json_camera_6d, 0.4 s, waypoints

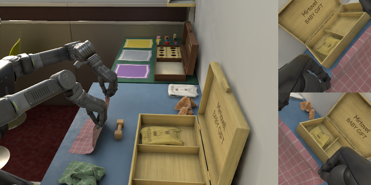R -162 117 1046, 1 88 47, 98 -11 19, 0, tips 13 46 123, 22 49 125, 3 49 126, -13 47 122, -27 49 110. L -142 9 1247, 1 88 47, -93 -17 34, 0, tips 15 -39 125, 21 -48 125, 6 -53 127, -13 -47 122, -28 -49 109. Base. Camera 1561, -1 -88 -47
{"right": {"position": [-0.162, 0.117, 1.046], "rotation": [-0.220, -0.456, 0.862, 0.975, -0.108, 0.192], "gripper": 0.000, "thumb": [0.013, 0.046, 0.123], "index": [0.022, 0.049, 0.125], "middle": [0.003, 0.049, 0.126], "ring": [-0.013, 0.047, 0.122], "little": [-0.027, 0.049, 0.110]}, "left": {"position": [-0.142, 0.009, 1.247], "rotation": [-0.377, 0.439, -0.816, -0.926, -0.167, 0.339], "gripper": 0.000, "thumb": [0.015, -0.039, 0.125], "index": [0.021, -0.048, 0.125], "middle": [0.006, -0.053, 0.127], "ring": [-0.013, -0.047, 0.122], "little": [-0.028, -0.049, 0.109]}, "base": [0.000, 0.000, 0.000]}

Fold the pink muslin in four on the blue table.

{"right": {"position": [-0.126, 0.148, 1.058], "rotation": [-0.219, -0.455, 0.863, 0.976, -0.112, 0.189], "gripper": 0.000, "thumb": [0.019, 0.076, 0.107], "index": [0.019, 0.032, 0.117], "middle": [0.005, 0.037, 0.121], "ring": [-0.013, 0.046, 0.122], "little": [-0.027, 0.050, 0.110]}, "left": {"position": [-0.106, 0.040, 1.260], "rotation": [-0.377, 0.440, -0.815, -0.926, -0.162, 0.341], "gripper": 0.000, "thumb": [0.019, -0.074, 0.107], "index": [0.019, -0.030, 0.116], "middle": [0.005, -0.041, 0.121], "ring": [-0.013, -0.048, 0.122], "little": [-0.027, -0.049, 0.109]}, "base": [0.000, 0.000, 0.000]}
